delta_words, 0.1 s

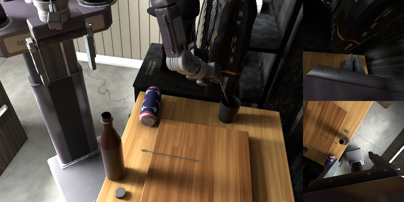R -204 400 544, 0 100 0, -85 0 -53, 110. L 260 638 814, 66 62 42, 75 -46 -48, 8. Camera 818, 0 68 74, 100 0 0

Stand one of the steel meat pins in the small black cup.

R right 0 L right 3 down 20 near 1 tipaway 0 close 7
